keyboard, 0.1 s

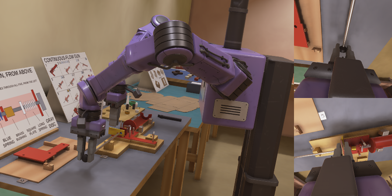R -81 413 1409, -1 100 1, 29 -1 96, 12. L -139 442 1101, 0 100 0, 96 0 -29, 23. Base. Camera 492, 2 21 98, 99 -12 0

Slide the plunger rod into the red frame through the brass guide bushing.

L> d1 w3 j1 x21
